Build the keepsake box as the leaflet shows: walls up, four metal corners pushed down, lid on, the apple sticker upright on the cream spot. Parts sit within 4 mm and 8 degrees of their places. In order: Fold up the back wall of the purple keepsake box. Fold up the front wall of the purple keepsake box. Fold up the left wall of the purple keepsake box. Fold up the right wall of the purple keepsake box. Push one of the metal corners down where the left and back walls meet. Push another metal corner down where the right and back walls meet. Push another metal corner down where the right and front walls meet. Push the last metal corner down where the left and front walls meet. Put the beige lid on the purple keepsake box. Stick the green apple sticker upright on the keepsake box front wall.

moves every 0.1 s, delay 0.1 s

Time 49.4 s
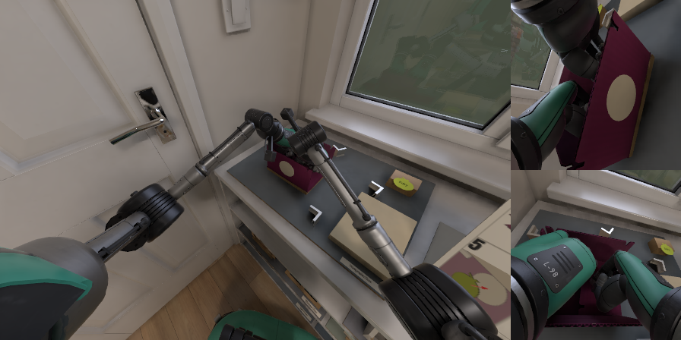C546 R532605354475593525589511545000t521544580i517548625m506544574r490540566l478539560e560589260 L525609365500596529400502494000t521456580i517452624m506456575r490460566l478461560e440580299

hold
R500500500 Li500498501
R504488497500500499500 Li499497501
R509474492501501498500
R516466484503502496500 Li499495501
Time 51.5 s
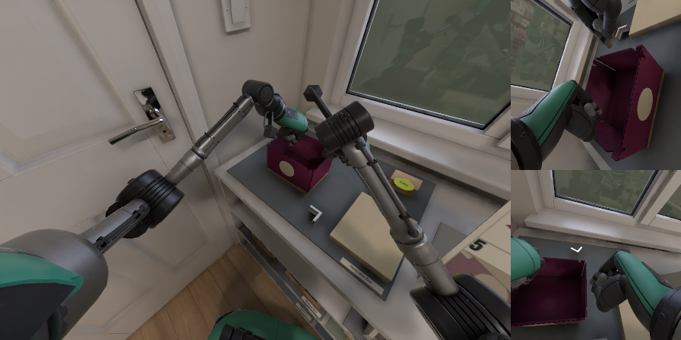C546 R547583339489593536592497538000t521544580i517548625m506544574r490540566l478539560e571589256 L525591365499596528400501494000t521456580i517453624m506456575r490460566l478461560e441574303

R507498498498490493500 L500479505498488495500
R510499496498486491500 L500476508497484493500
R511501496497484490500 L500483511497482493500
R511504496497483489500 L500489513497481493500
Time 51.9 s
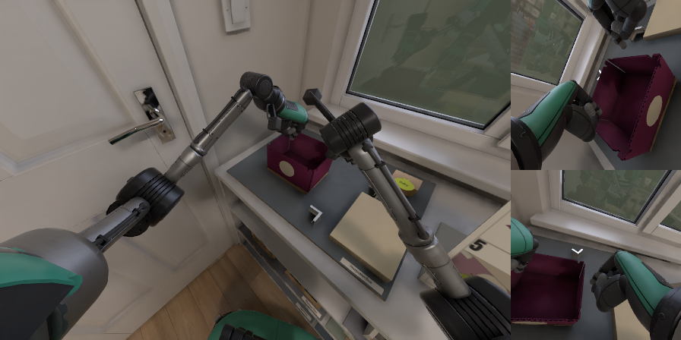C546 R549583338492594533587490549000t521544580i517548625m506544574r490540566l478539560e575588254 L525585367501597526402506481000t521456580i517453624m506456575r490460566l478461560e442573303

R511504496497484490500 L500492515497481493500
R511504495497484490500 L499494515497482493500
R511504495496484490500e523494488 L499495515498482493500
R511505496496483489500 L499497515498481492500
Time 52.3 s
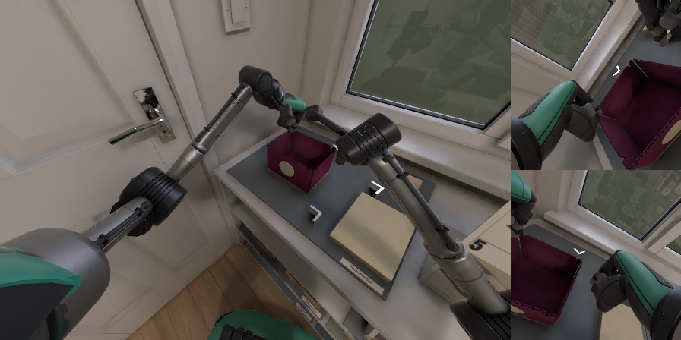C546 R554584336499596527572481567000t521544580i517548625m506544574r490540566l478539560e583588250 L525582372504598522411513456000t521456580i517453624m506456575r490460566l478461560e444573303

R512505496497483490500 L500497515498481492500
R512505495497484490500 L500498515497481493500
R512505495497484490500 L500498515497481493500
R511505495497484490500 L500499515497481493500
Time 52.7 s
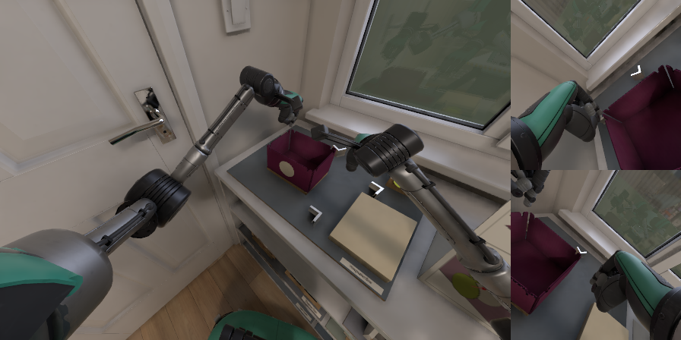C546 R559587335508597523551476583000t521544580i517548625m506544574r490540566l478539560e592585245 L525581379509598520428520434000t521456580i517453624m506456575r490460566l478461560e446573303

R511505495497484490500 L499499515498482493500
R511505495497484490500 L499500515498482493500
R511505495497484490500 L499501514498481493500
R512505495497484490500 L500503514497481493500
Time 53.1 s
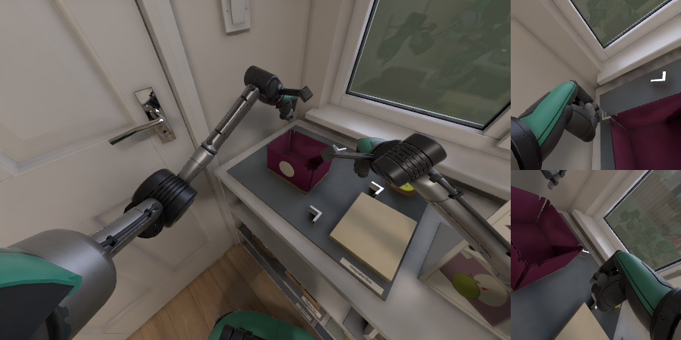C546 R564589333517596522527474593000t521544580i517548625m506544574r490540566l478539560e600583239 L525580385513597518449523417000t521456580i517453624m506456575r490460566l478461560e450574303

R512505495497483490500 L500505513497481493500e505496502
R512506495497483489500 L500506512498481493500e501493504
R511506495497484489500 L499507511498481493500e499492505
R511505495496484490500 L499508511497481493500e502493504
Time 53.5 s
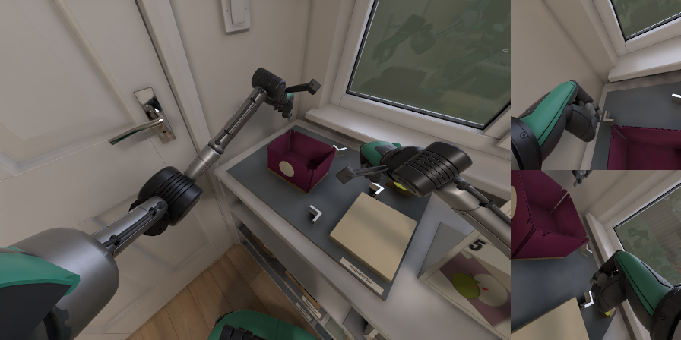C546 R569591331527594523502476597000t521544580i517548625m506544574r490540566l478539560e606579232 L525582390518597519475523406000t521456580i517453624m506456575r490460566l478461560e452572303

R512505495496484490500e516484486 L499509511497481493500e507495502
R512505495497484490500 L500509510497482493500
R512505495497484490500 L500509509498482492500
R511506494497484490500 L500511508497481492500
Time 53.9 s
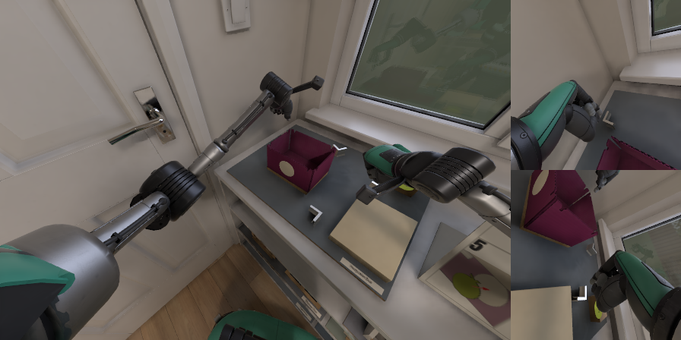C546 R574593329535590525477482596000t521544580i517548625m506544574r490540566l478539560e612573227 L525586395522595520503520402000t521456580i517453624m506456575r490460566l478461560e455570304

R512505495497484490500 L499512509497481493500
R511505495497484490500 L500511509497481493500
R511505495497484490500 L500512508497481493500
R509504496497487492500 L500512508497481493500
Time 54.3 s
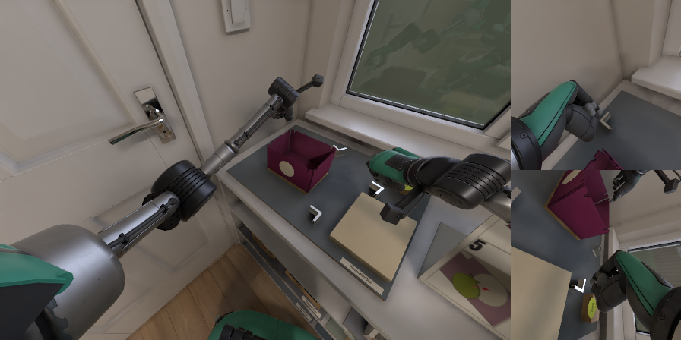C546 R579595327542586530454492589000t521544580i517548625m506544574r490540566l478539560e617568222 L525590398527594523530514406000t521456580i517453624m506456575r490460566l478461560e462569304

R507503497498491495500 L499512508498481493500
L500513508498482493500
R502501499 L500513507497483494500
R500500499500500500500 L501509506498486495500e515480502
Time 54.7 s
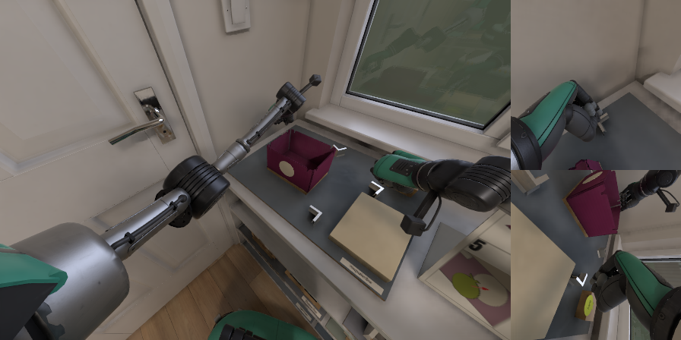C546 R582597326545583533442499582000t521544580i517548625m506544574r490540566l478539560e618564219 L525595402530592527554506416000t521456580i517453624m506456575r490460566l478461560e469565303

L500506504499489496500e510483502
L499503502499494498500e505490502
hold
hold
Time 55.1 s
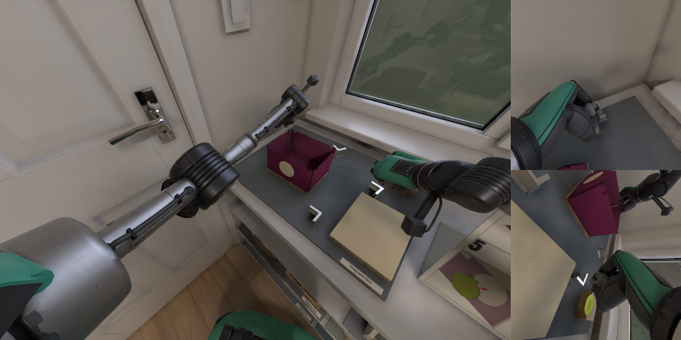C546 R582597326545583533442499582000t521544580i517548625m506544574r490540566l478539560e619564219 L525598404531591529567501426000t521456580i517453624m506456575r490460566l478461560e474559304

hold
R500499500
hold
hold
Lt500499506i499490503
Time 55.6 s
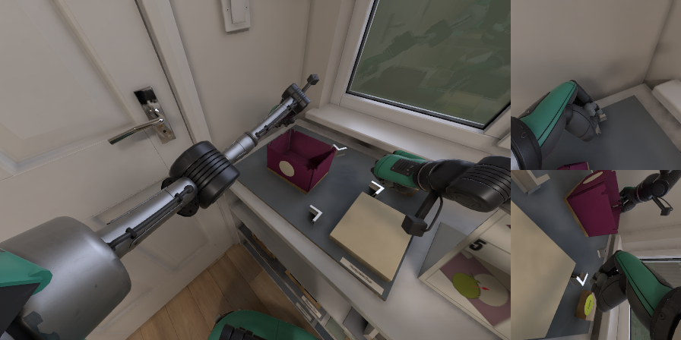C546 R582596326545583533442499582000t521544580i517548625m506544574r490540566l478539560e619564219 L525598404531591529567501426000t521456580i517453624m506456575r490460566l478461560e474558304

Lt497508530i497471505
Lt495533543i497459503
Lt494551534i499454497
Lt497545514i501472496l501500500
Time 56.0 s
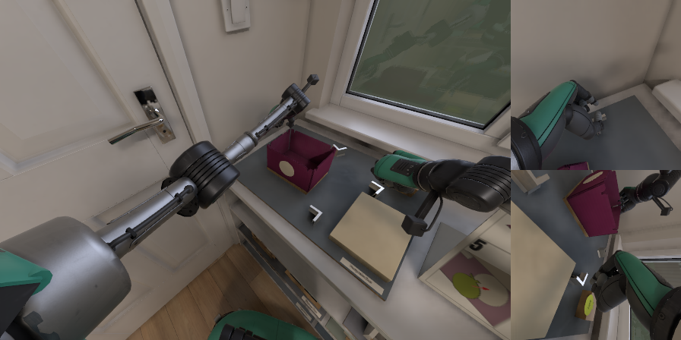C546 R582596326545583533442499582000t521544580i517548625m506544574r490540566l478539560e619564219 L525598404531591529567501426021t517474618i514419629m506456575r490460566l478461560e474558304

Lt499527500i501483496
Lt500511498
hold
hold
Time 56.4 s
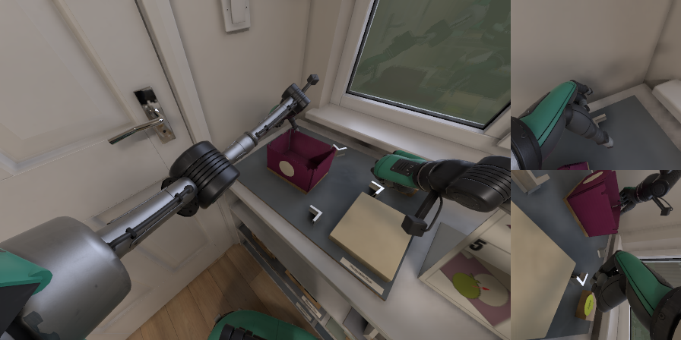C546 R582596326545583533442499582000t521544580i517548625m506544574r490540566l478539560e619564219 L525598404531591529567501426071t515512623i515395624m506456575r490460566l479461560e474558304

hold
Rt499501508i499508502
Rt498493527i498527504
Rt496470541i498543502
Rt495447533i499543498l501500500
Rt496453515i500532495
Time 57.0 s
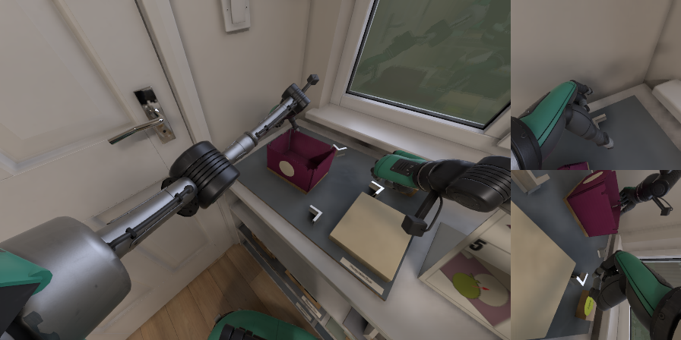C546 R582597326545583533442499582008t519536608i515574629m506544574r490540566l478539560e619564219 L525598404531591529567501426071t515512623i515395624m506456575r490460566l479461560e474558304

Rt498474501
Rt499490498
Rt500496499
R500500500t500505501i500497501 Lt500493501i500502501
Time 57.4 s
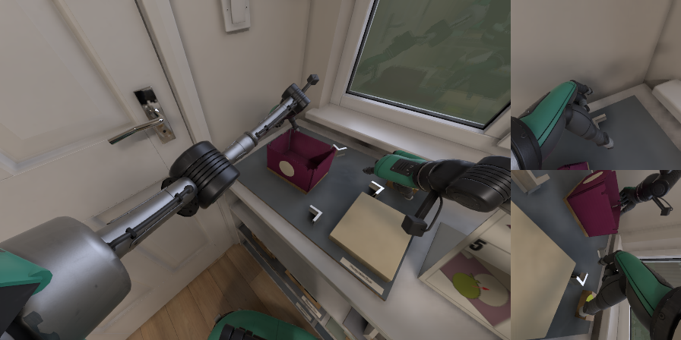C546 R582597326545583533442499582070t515489623i515605624m506544574r490540566l479539560e619564219 L525598404531591529567501426071t515512623i515395624m506456575r490460566l479461560e474558304

R500501500t500512501i500492502 L499500500t500488501i500508501
R499502501t500511501i500488502 L499501501500499499500t500485501i500511502
R499503501499499499500t500511500i500490500 Lt500488500i500512500
R499503501t500511500 L500501501500499499500t500488500i500512500e499496502
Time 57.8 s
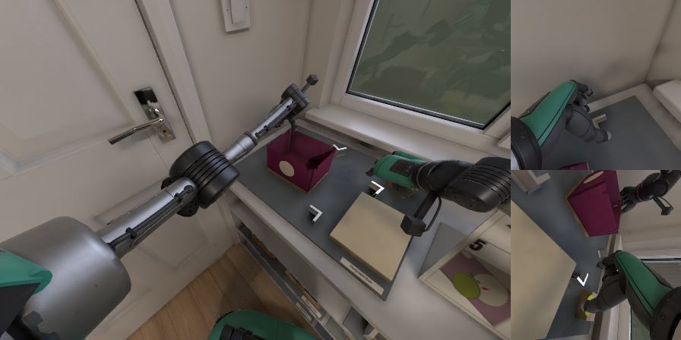C546 R582597326545583533442499582053t515500625i515592627m506544574r490540566l479539560e618564219 L525599404531591529567500426053t516498625i515404626m506456575r490460566l479461560e474558304

R500503500t500511500i500499498 L499501501500499499500t500486500i500511500e497495502
R499503500t500511500i500495499 L498501501t500486500i500512500e498496502
Rt500510500i500489500 Lt500488500i500512500
Rt500509500i500489500 Lt500491500i500512500
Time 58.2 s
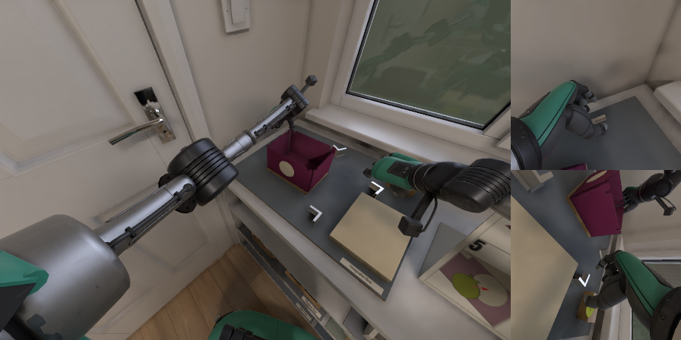C546 R581599326546583533442500581037t515514625i515587626m506544574r490540566l479539560e618565220 L525599405532590529568500427029t515482625i515420625m506456575r490460566l479461560e473557304

Rt500509500i500489500 Lt500492500i500512500
Rt500508500i500488500 Lt500495499i500508499m500500499r500500499l500500499
Rt500504500 Lt500501500i500502500l501500500
Rt501508498i501490498m500500499r500500499l500500499 Lt500499500i500502500l501500500
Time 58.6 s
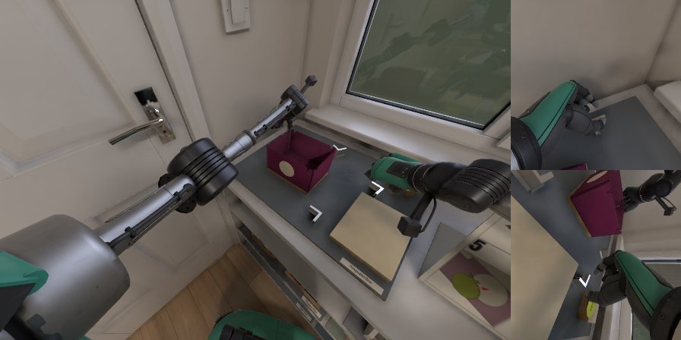C546 R581599326546583533442500581018t515524625i515572626m506544574r490540566l479539560e618565220 L525599405532590529568500427014t516473624i516433625m506456574r490460566l479461559e473557304

Rt500502500i500497500m501500500l500501500 Lt501487497i502513497m500500498r500500499l500500499
Rt500506499i500493499m500500499 Lt500498500i500502500m500500501r500500501l499500500
R500500500t501516495i502483495m500500497r500500498l500500498 Lm500500501r500500501
Rt500499500i499500500m500500501r500500501l500499500 L500502500l500500501
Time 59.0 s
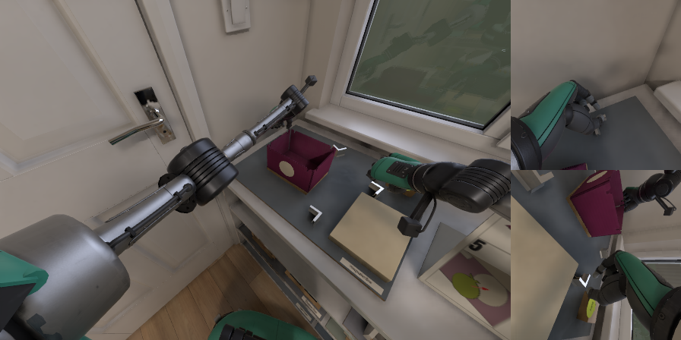C546 R581599326546583533442500581008t515530624i516563625m506543573r490540566l478540559e618565220 L525599405532590529568500427006t516468623i516438625m506456574r490460566l478461559e473557304

Rr500500501 L500512499
Rm500500502 L500521499500500499500i499499500l501500500e500502499
L500523499e501500500
L499517501e502498500
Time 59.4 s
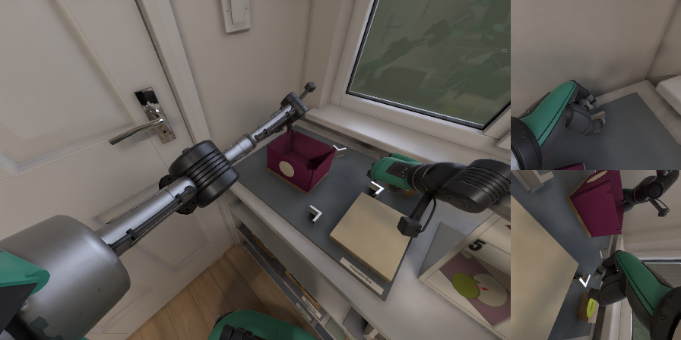C546 R581599327546583533442500581011t515528624i515565625m507544575r490540566l478539559e618565220 L525605404532590529568499427012t515472624i515435625m506456574r490460566l479461560e474558304

L500509500e502499500
L500503500
hold
R500499500
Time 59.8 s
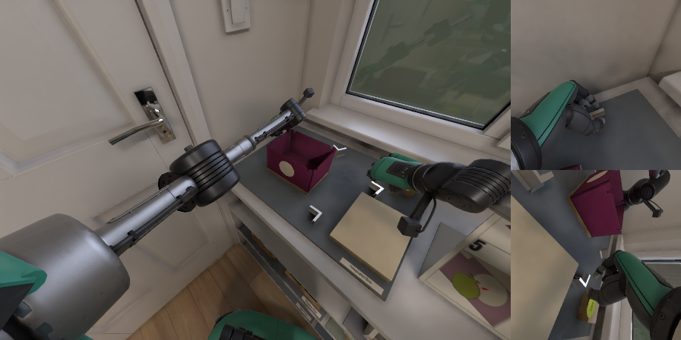C546 R581599326545583533442500581012t515527624i515565625m507544574r490540566l478539559e618565220 L525609404533590529568499427012t515472624i515434625m506456574r490460566l479461559e474557304

Lt500499500
Lt500495500i501505500
hold
Lt500495500
Lt500496500i500505500
Lt500496500
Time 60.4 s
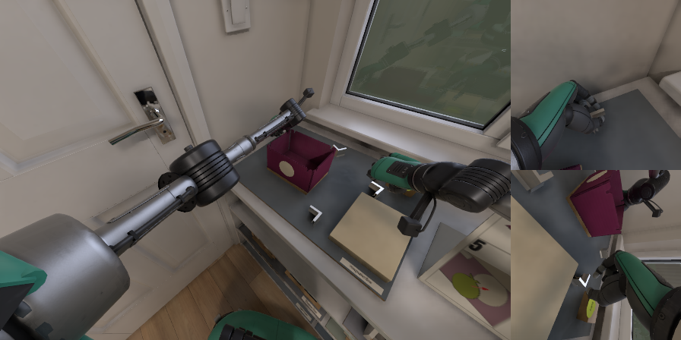C546 R581599327546583533442500581012t515527624i515565625m507544574r490540566l478539559e618565220 L525609404533590529568499427005t515468624i516439625m506456574r490460566l479461559e474557304

Lt500496500i500505500
Lt500496500i501505500
Lt500496500i501505500
Lt499499499i500502499
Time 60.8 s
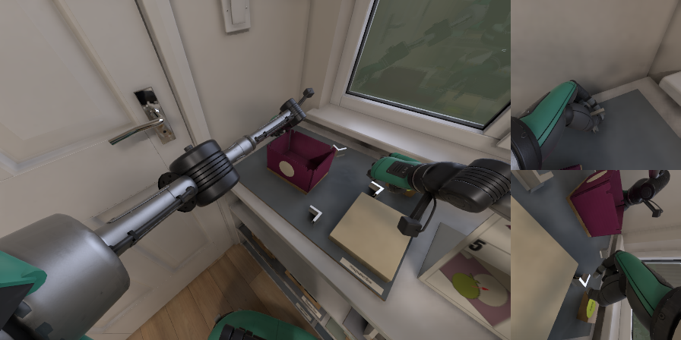C546 R581599327546583533442500581012t515527624i515565625m507544574r490540566l478539559e618565220 L525609404533590529568499427000t515463625i516444626m506456574r490460566l479461559e474557304

Lt500493497i501507497m500500499r500500498l500500499
Lt501488495i502512495m500500497r500500497l500500497
Lt502486495i503513495r500500497l501500497
Li502513495m500500497r500500497
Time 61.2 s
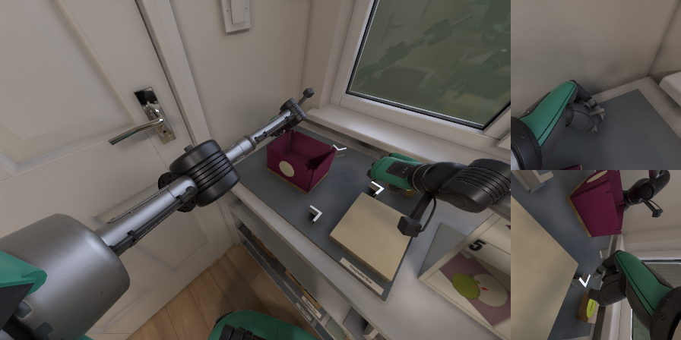C546 R581599327545583533442500581012t515527624i515565625m507544574r490540566l478539559e618565220 L525609404532590529568499427000t515462624i516445625m506456573r490460565l479461558e474557304

Lm500500497r500500497l501499498
Lm500500497r500500497l500500498
Lm500500497r500500497l500500498
Lm500500497r500500497l500500498
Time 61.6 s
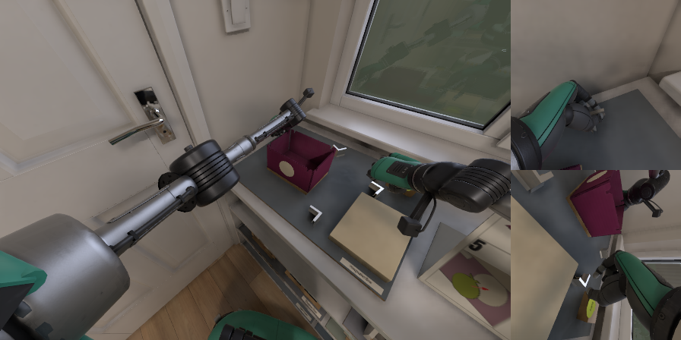C546 R581599327546583533442500581012t515527624i515565625m507544574r490540566l478539559e618565220 L525609404533590529568499427000t515462624i516446625m506456569r490460561l479461555e474557304

hold
Lm500500497r500499498l500499498
Le505505496
Lm500500497r500499498
Le507507494
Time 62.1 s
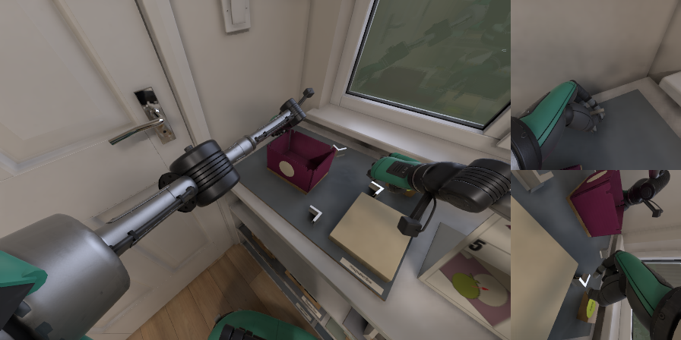C546 R581599327546583533442500581012t515527624i515565625m507544574r490540566l478539559e618565220 L525608405533590529568499427000t515462624i516446625m506456565r491459558l479460552e475558304

L500500500m500499498r499499499l500499499
Le508506494
hold
Lr500498499e509504494
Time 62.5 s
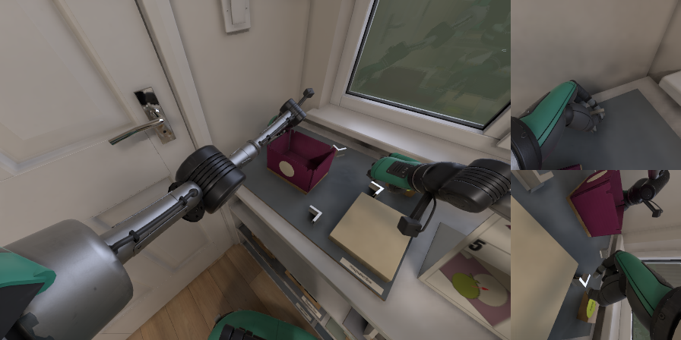C546 R581599327546583533442500581012t515527624i515565625m507544574r490540566l478539559e618565220 L525608405533590529568499427000t515462624i516446625m506455563r490459556l478459551e477560302

hold
L501501498e509502494
Le506501496
hold
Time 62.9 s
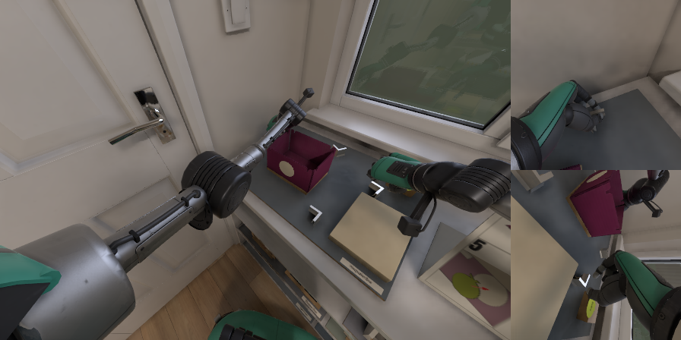C546 R581599327546583533442500581012t515527624i515565625m507544574r490540566l478539559e618565220 L524608405533590529568499427000t515462624i516446625m506455562r490457556l478459551e480561300

hold
L500500500
hold
hold
L499490500500504500500
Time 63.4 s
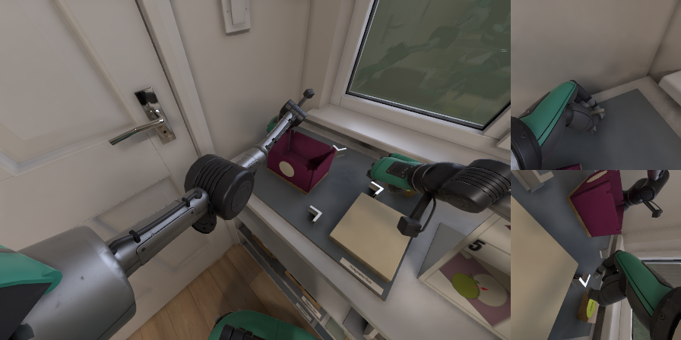C546 R581599327546583533442500581012t515527624i515565625m507544574r490540566l478539559e618565220 L525609405533590529568499427000t515462624i516446625m506455562r490457556l478459551e481561299

L499477500500509500500e488517500
L499470499500514500500t503487496e482518502
L499473497500518500500e479515504
L500477496501520500500e479512503
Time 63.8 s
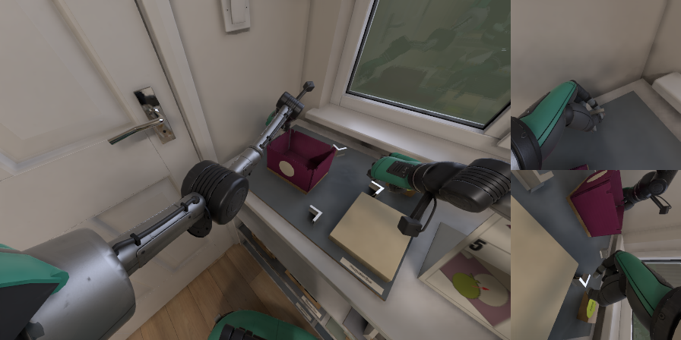C546 R581599326545583533442500581012t515527624i515565625m507544574r490540566l478539559e618565220 L525602404535590526560499420000t515462624i516446625m506455562r490457556l478459551e477565299

L500481495501520500500e478510504
L501484493500520500500e478507505
L501486492500520500500e478505506
L501487491500520499500e478502506
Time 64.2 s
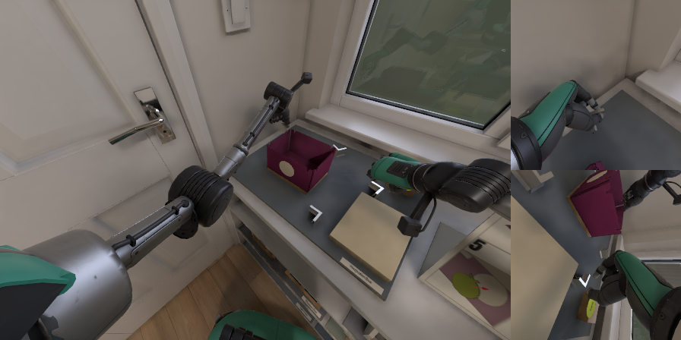C546 R581599326545583533442500581012t515527624i515565625m507544574r490540566l478539559e618565220 L525594402541590516537500407000t516462624i516446625m506455562r490457556l478459551e469570301

L501488490500519499500e479500506
L501488489500519499500e479498506
L502488488500520500500e481496507
L502488488500520500500e482493507
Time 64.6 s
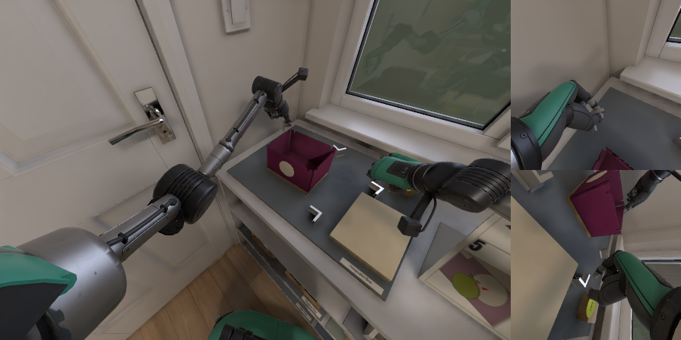C546 R581599327546583533442500581012t515527624i515565625m507544574r490540566l478539559e618565220 L526589397544590505511500401000t516462624i516446625m506455562r490457556l478459551e460570303

L502489489499520499500e486493506
L502489489499519499500e491494505
L503490488499519499500e495495504
L503489487500519500500e497494503
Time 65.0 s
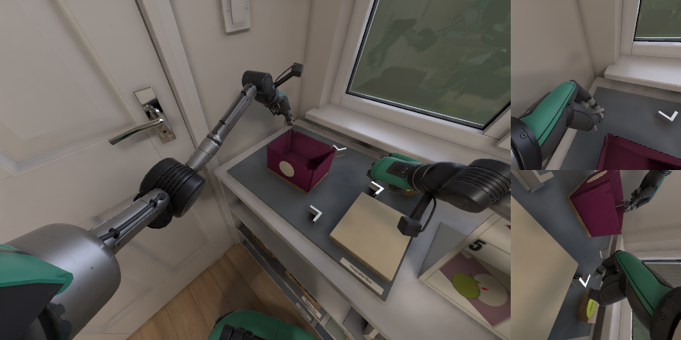C546 R581599326545583533442500581012t515527624i515565625m507544574r490540566l478539559e618565220 L527585392543590492483500401000t516462624i516446625m506455562r490457556l478459551e455568305

L503489487500520500500
L503490487500520499500
L504491487500520499500
L504491487500519500500
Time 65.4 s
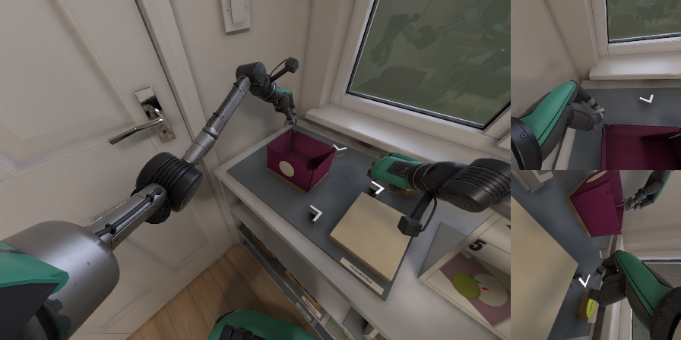C546 R581599327546583533442500581012t515527624i515565625m507544574r490540566l478539559e618565220 L528581386540590481457500410000t516462624i516446625m506455562r490457556l478459551e454565307

L504492487500519500500
L503494489500517500500
L502497491500515500500
L501500494500510500500
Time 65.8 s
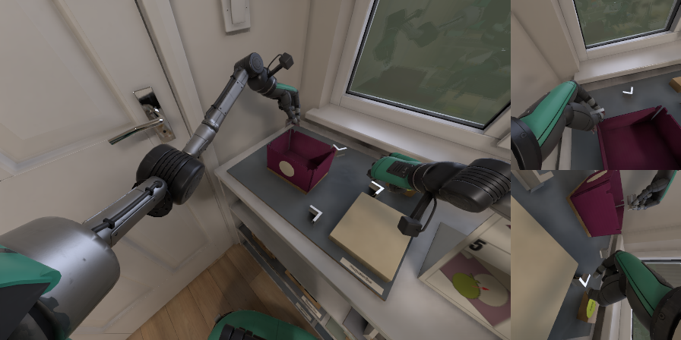C546 R581599326546583533442500581012t515527624i515565625m507544574r490540566l478539559e618565220 L530579381534590472436500424000t516462624i516446625m506455562r490457556l478459551e456561308

hold
L500500499
L500499500499500500500
hold
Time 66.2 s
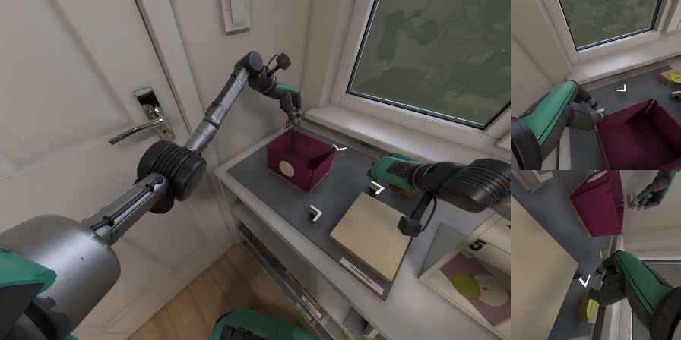C546 R581599326546583533442500581012t515527624i515565625m507544574r490540566l478539559e618565220 L530579379531590469429500430000t516462624i516446625m506455562r490457556l478459551e457559308

hold
L499503501502498500500
L498507501503496499500
L498510500502496499500
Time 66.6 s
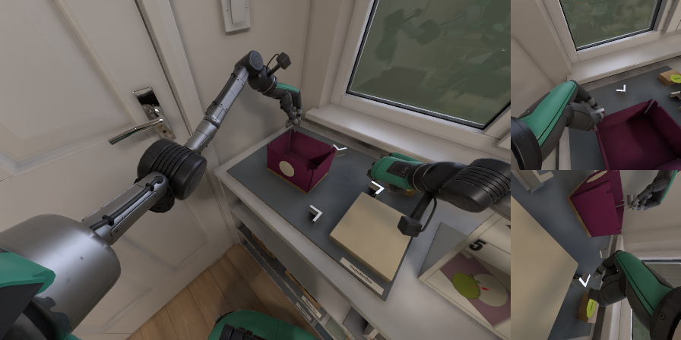C546 R581599326545583533442500581012t515527624i515565625m507544574r490540566l478539559e618565220 L530579380532590469429500429000t516462624i516446625m506455562r490457556l478459551e457559308

L499509500
L500507500
L500506499
L499505498
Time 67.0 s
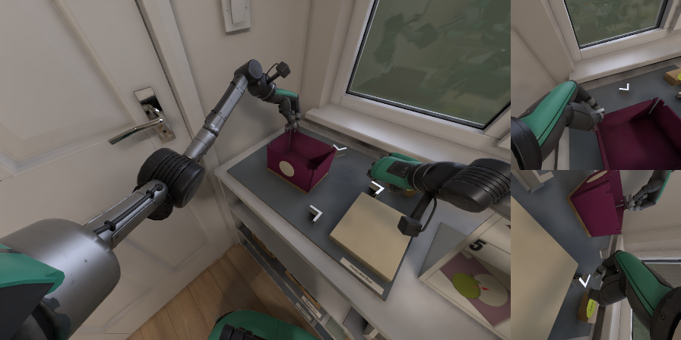C546 R581599326546583533442500581012t515527624i515565625m507544574r490540566l478539559e618565220 L529583380533590472432502427000t516462624i516446625m506455562r490457556l478459551e456563307

L498504497
L498503497
L499503498
L499504499
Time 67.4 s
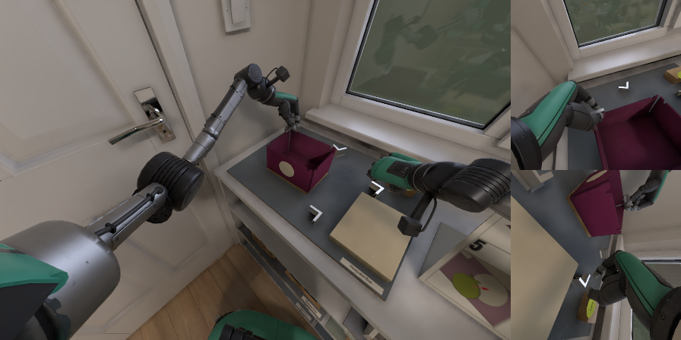C546 R581599326546583533442500581012t515527624i515565625m507544574r490540566l478539559e618565220 L529584379533590472432502427000t516462624i516446625m506455562r490457556l478459551e455565306

L500505499
L500506499
L500507499
L500508499
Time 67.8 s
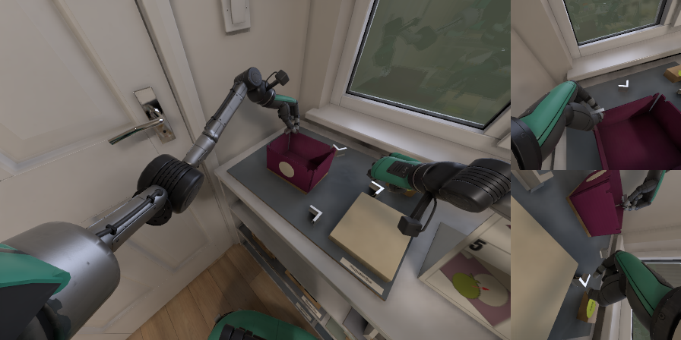C546 R581599326546583533442500581012t515527624i515565625m507544574r490540566l478539559e618565220 L529586378533590472432502427000t516462624i516446625m506455562r490457556l478459551e454567306

L500508500
L500506500
hold
hold
